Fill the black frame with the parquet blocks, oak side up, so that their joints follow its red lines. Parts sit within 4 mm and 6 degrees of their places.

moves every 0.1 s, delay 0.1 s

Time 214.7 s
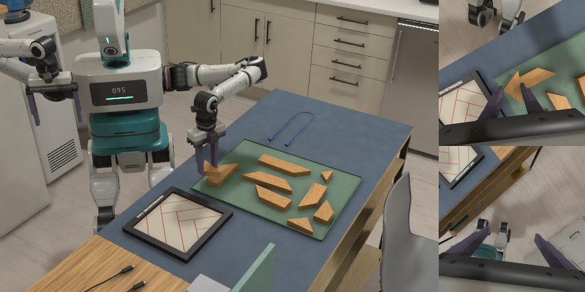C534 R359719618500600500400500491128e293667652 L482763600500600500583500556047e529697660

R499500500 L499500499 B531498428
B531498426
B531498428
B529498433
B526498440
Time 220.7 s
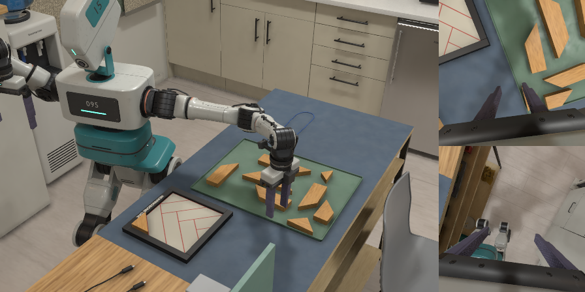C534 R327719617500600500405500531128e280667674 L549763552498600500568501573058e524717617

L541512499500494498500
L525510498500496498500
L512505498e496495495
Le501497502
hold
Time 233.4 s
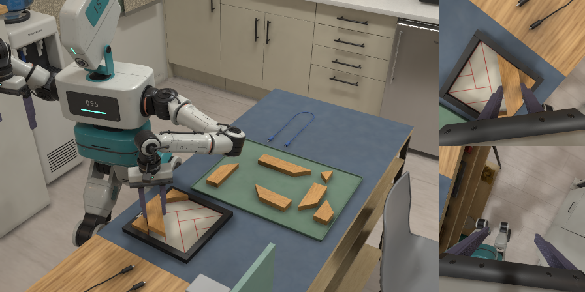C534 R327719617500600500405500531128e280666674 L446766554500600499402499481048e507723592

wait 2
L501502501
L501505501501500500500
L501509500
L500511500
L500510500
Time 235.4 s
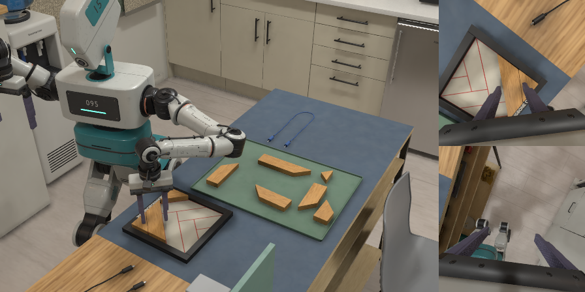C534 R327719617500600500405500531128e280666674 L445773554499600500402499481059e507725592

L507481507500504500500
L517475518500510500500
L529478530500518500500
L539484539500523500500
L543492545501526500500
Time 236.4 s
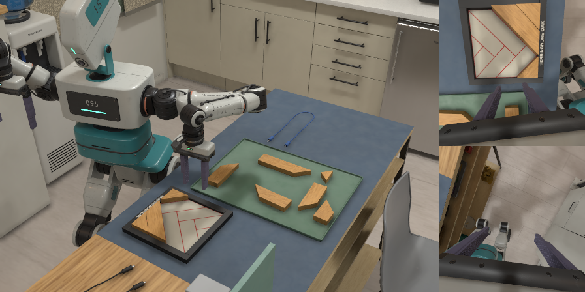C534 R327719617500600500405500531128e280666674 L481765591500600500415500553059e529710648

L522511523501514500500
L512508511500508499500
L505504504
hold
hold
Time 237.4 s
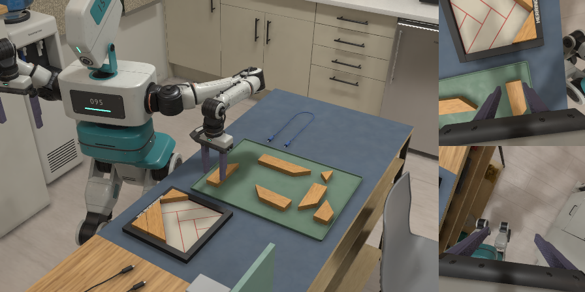C534 R334719618500600500403500523128e282666670 L496768613500600500418500558059e530709679

B489500519
R499501499 L499500498
hold
hold
hold
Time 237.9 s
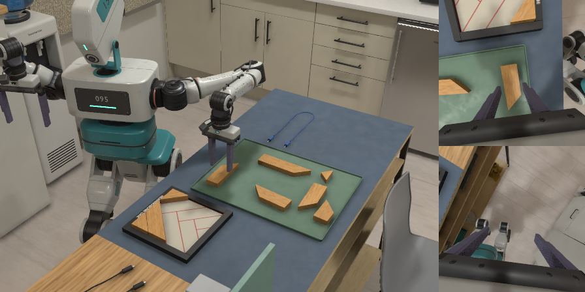C534 R337719618500600500402500520128e283666669 L499768618500600500416500555059e531709686

hold
L500508500
L500516500
L500516500
L500511500
L500505500
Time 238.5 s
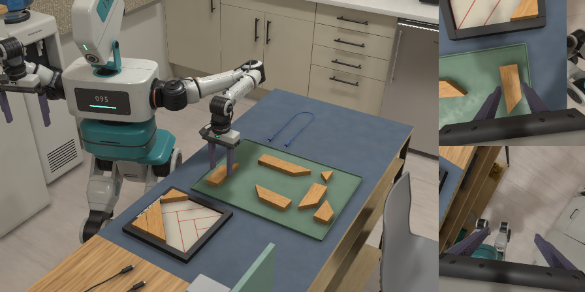C534 R337719618500600500402500520128e283666669 L499774618500600500416500555059e530708686

hold
L500500500
hold
L500500500500500500460
L500500500500500500460
L500500500500500500460
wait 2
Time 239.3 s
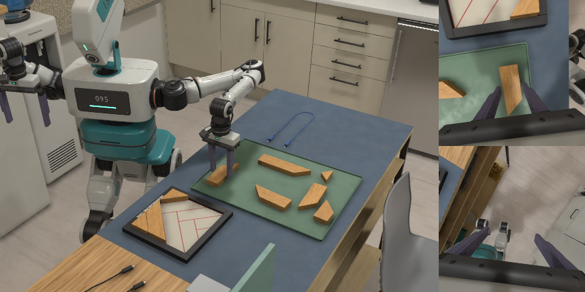C534 R337719618500600500402500520128e283666669 L499775618500600500416500555049e530708687

L500500500500500500460
L500498500500500500490
L500489500500500500490
L499478499500500500490
L496475495500502500500
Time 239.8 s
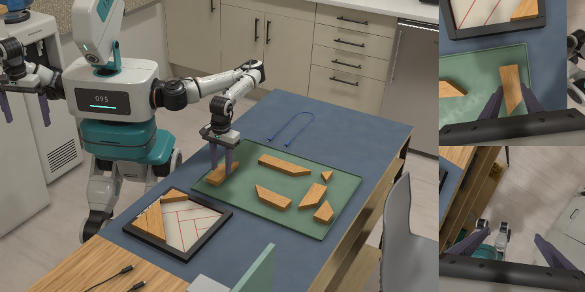C534 R337719618500600500402500520128e283666669 L499770618500600500416500555048e530708686

L491477489500506500500
L481482476501513500500e512508453
L472486465501519500500
L466492458500522500500
L463497456499524500500
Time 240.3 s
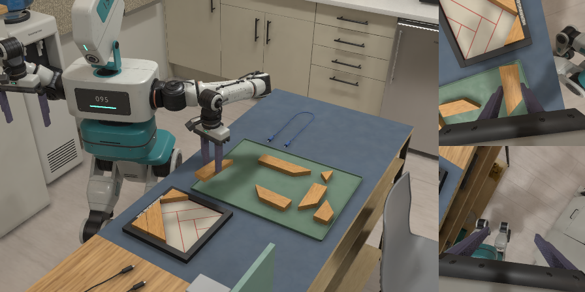C534 R337719618500600500402500520128e283666669 L487761604500600501434500575048e535712658

L462501454499525500500
L463505454500525500500
L464509457500523501500e478515442
L468511462499521501500e478510455
L477511472498515500500
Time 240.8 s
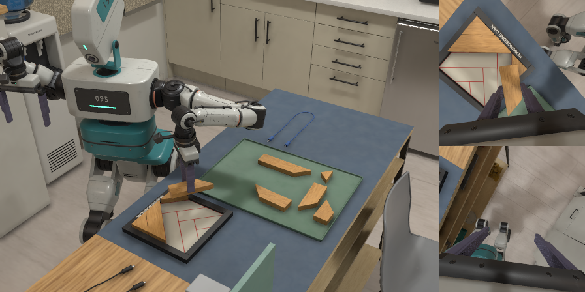C534 R337719618500600500402500520128e283666669 L468764581500600501473499596048e524721623

L487509483499509500500
L494505493
hold
L500500500499500500500
L501500500
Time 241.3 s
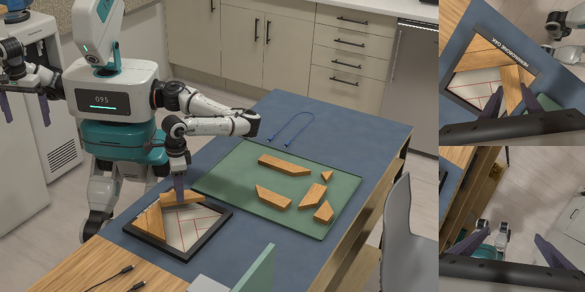C534 R337719618500600500402500520128e284667669 L464766576500600500481500598048e521723618

hold
L500502500
L501504499
L501508499
L500511500
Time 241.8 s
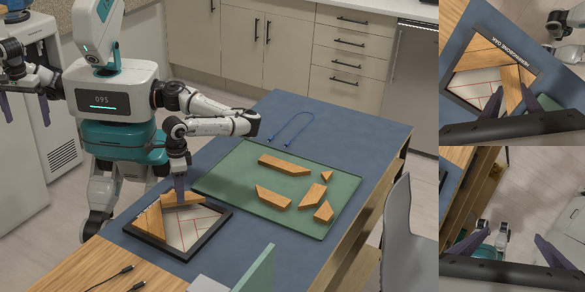C534 R337719618500600500402500520128e284667669 L464768576500600500481500598048e522723619

L500511500
L500509500
L499506502
L498503504
hold
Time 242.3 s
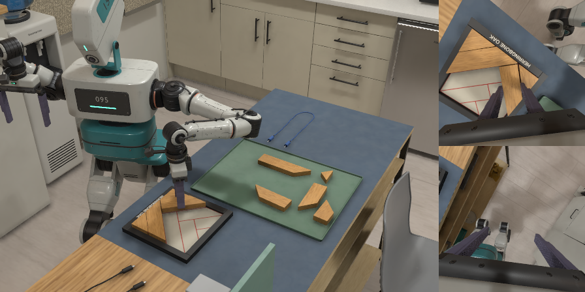C534 R337719618500600500402500520128e284667669 L464773577500600500481500598048e522724620

hold
L500500500
hold
L500500500500500500511
hold
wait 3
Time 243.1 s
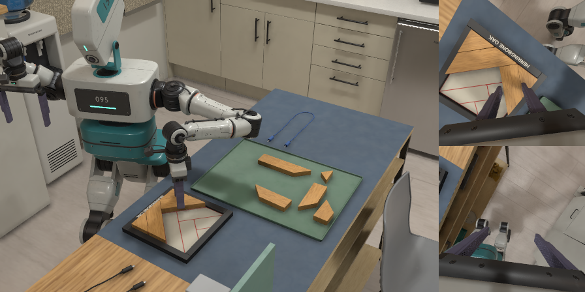C534 R337719618500600500402500520128e284667669 L464773577500600500481500598059e522724620

hold
L501498501
L505488503500496500500
L512477507500491500500
L526476515500481500500
L538480523500472500500
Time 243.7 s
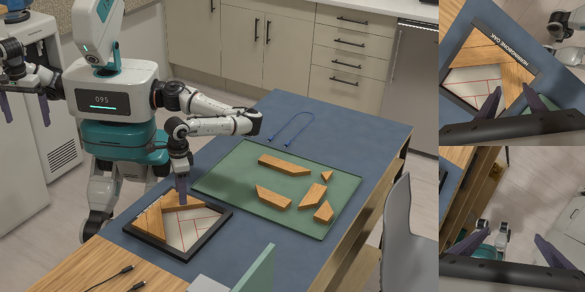C534 R337719618500600500402500520128e284667669 L468766579500600500471500596059e525721625

L546488527500466500500
L549495529500464500500
L550499530501463500500
L550500530501463500500
L551500530501462500500
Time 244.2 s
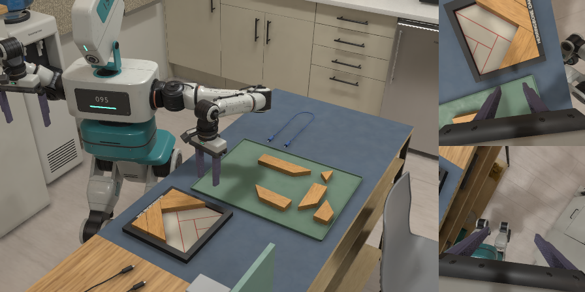C534 R337719618500600500402500520128e283667669 L494762594500600500418500558059e534712658

L551500530500462499500
L551500530500463499500
L550500530501463500500e490492545
L550500530501463500500e489495538
L550500530500463499500e488495533
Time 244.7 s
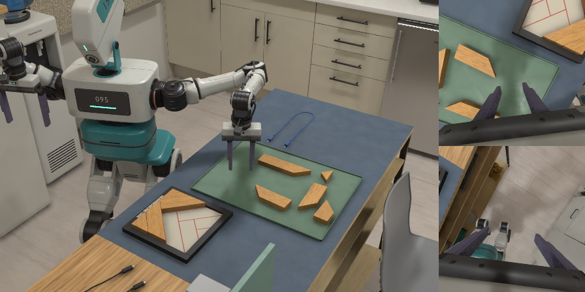C534 R337719618500600500402500520128e283666669 L521762610499600500401499489059e530706686

L551502530500463499500
L550505529500463499500
L547509528501465499500
L543511525501469499500
L531512518500478499500
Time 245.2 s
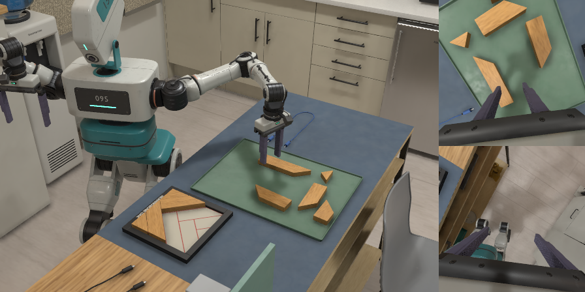C534 R337719618500600500402500520128e283666669 L548765626499600500430500429059e525703698

L518511510500487499500
L507506504
L502501501500499500500
L500500500
hold
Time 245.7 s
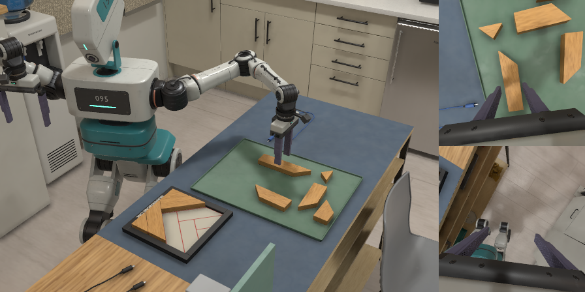C534 R337719618500600500402500520128e283666669 L555768630499600500444500417059e524704699

hold
hold
L499500499
hold
hold
hold
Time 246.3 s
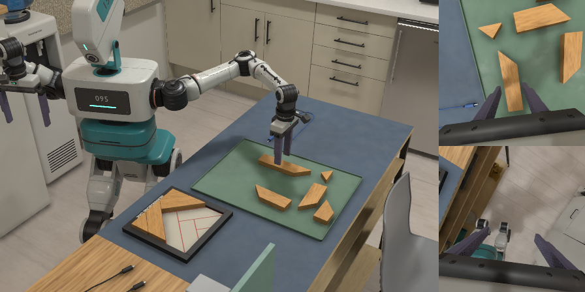C534 R337719618500600500402500520128e283666669 L555768630500600500443500418059e524704698

L499507500
L499515500
L500515500500500499500
L500511500
L500506500
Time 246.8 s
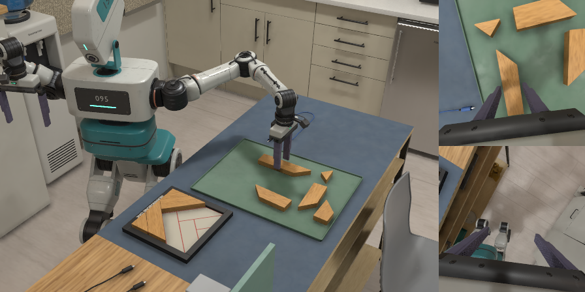C534 R337719618500600500402500520128e283666669 L555774630500600500443500418059e524705699

hold
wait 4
L501500501
hold
hold
hold
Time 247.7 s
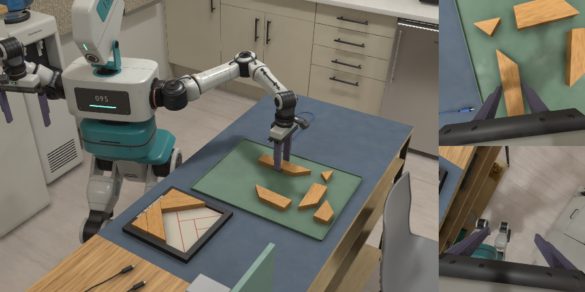C534 R337719618500600500402500520128e283666669 L555775630500600500443500418059e524705699

L500500500500500500460
L500500500500500500460
L500500500500500500460
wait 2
L500500500500500500490
L500493500500500500490e500502500
L500482500500500500490
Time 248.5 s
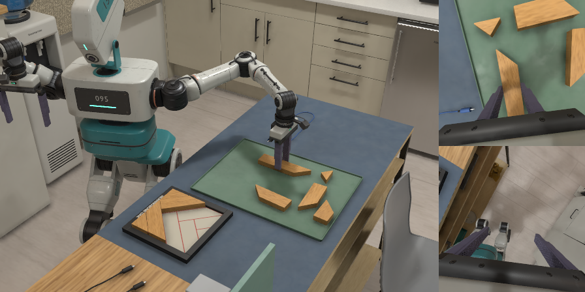C534 R337720618500600500402500520128e283666669 L555774630500600500443500418049e524705699

L497475497
L492475494500501500500
L482479485500504500500
L470483473500508500500
L461489464500510500500
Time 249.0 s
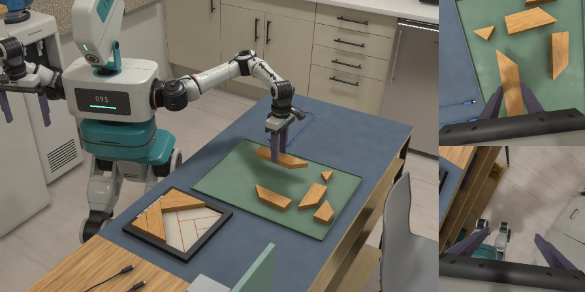C534 R337719618500600500402500520128e283666669 L547762623501600500438500421048e526702695

L456494460500510501500e514504469
L454498459500511501500
L453499458500511501500
L453500458500511500500
L454500459499511500500
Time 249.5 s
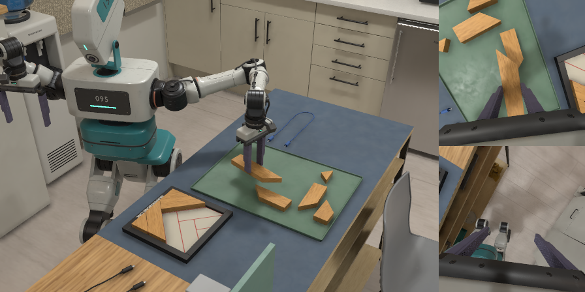C534 R337719618500600500402500520128e283666669 L522760601501600501424501435048e533705674

L454500459499511501500
L453500458500511501500
L453500458500511500500
L454500458499511500500
L454500458499511501500
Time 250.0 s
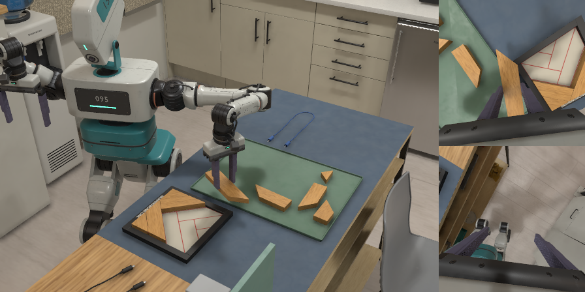C534 R337719618500600500402500520128e283666669 L497760579501600500412501453048e532717640

L453500458499511501500e474520438
L452501458499511500500e471507445
L452503458499512500500e469496451
L454506460499511500500e470488459
L458510462499510500500e470489465
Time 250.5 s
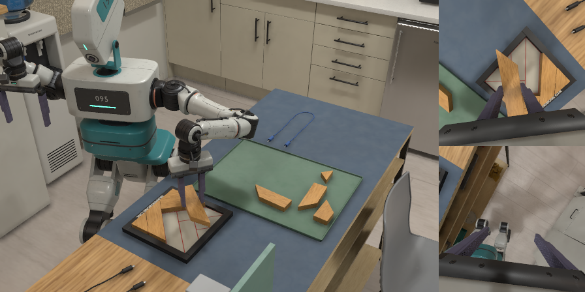C534 R337719618500600500402500520128e283666669 L471762556501600501404501472048e515720610

L467511469499508501500e474495473
L478511480499506501500
L489508490
L497504497
L499501499
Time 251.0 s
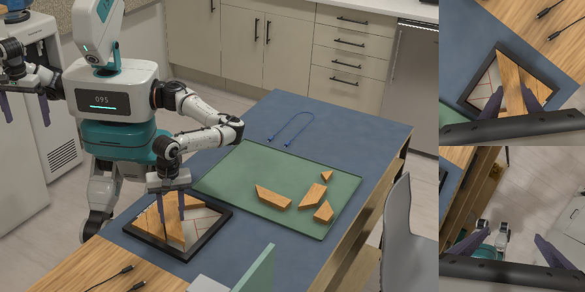C534 R337719618500600500402500520128e284667669 L460766547500600500402500481048e507720602

hold
hold
L500502501
L500505502
L500509502
L500511501
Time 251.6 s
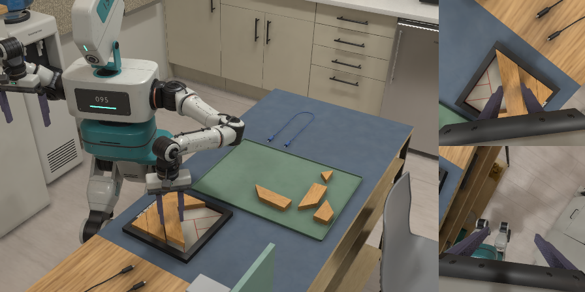C534 R337719618500600500402500520128e284667669 L460768547500600499402500481048e507721603

L500511501
L500509500500501500500
L499505500
L498502500
hold
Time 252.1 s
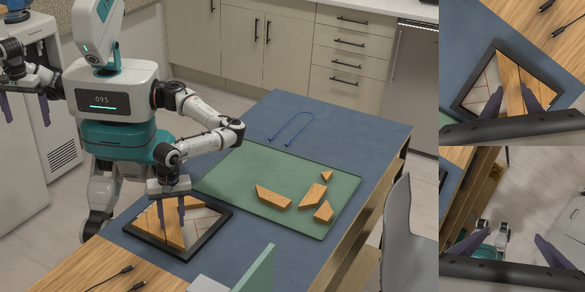C534 R337719618500600500402500520128e284667669 L460773547500600500402500481048e507722603

hold
hold
L500500500500500500511
hold
hold
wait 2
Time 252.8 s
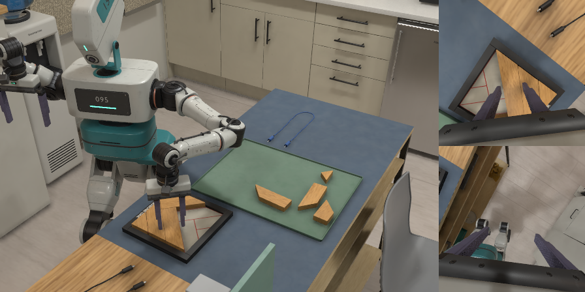C534 R337719618500600500402500520128e284667669 L459773547500600499402500481059e507722603

hold
L504493501500499500500
L510481504500497500500
L522475510500494500500
L538478517501490500500
L551485522501487500500
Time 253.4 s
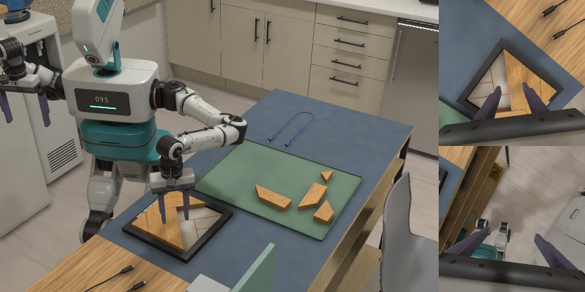C534 R337719618500600500402500520128e283667669 L466765550500600499403500475059e513720608

L557492525500486500500
L560497527500485500500
L561499527501485500500
L560500526501485500500
L560500526501485500500
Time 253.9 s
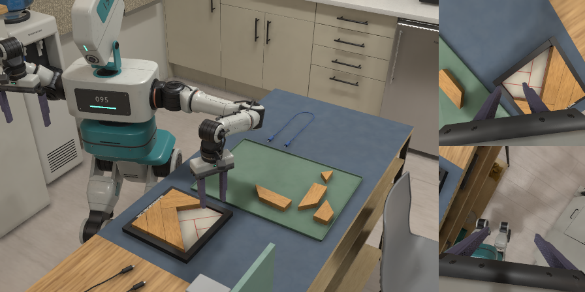C534 R337719618500600500402500520128e283667669 L498762564499600500414499449059e529718632

L560501527501485499500
L560504526500485499500
L558507525500485500500
L554511524500486500500
L544512520500489499500
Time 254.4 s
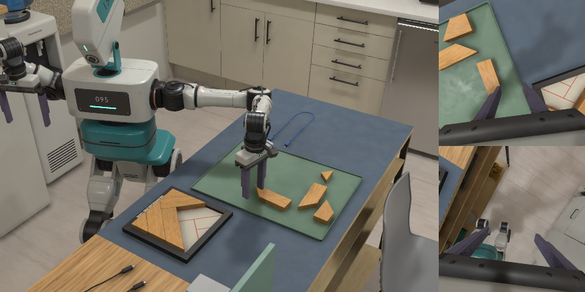C534 R337719618500600500402500520128e283667669 L531764578499600500432499427059e534715652

L529511513501493499500
L514508506
L505504502500499499500
L501501500
hold
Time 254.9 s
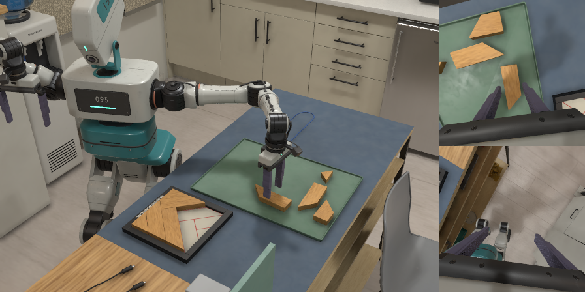C534 R337719618500600500402500520128e283667669 L542768583500600500439500421059e534714656

hold
hold
L499508500
L498515501
L499515501
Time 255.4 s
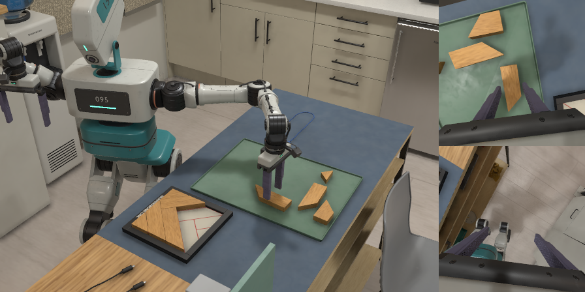C534 R337719618500600500402500520128e284667669 L541771583500600500439500421059e535714657

L500511500
L500506500
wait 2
L500500500500500500460
L500500500500500500460
L500500500500500500460
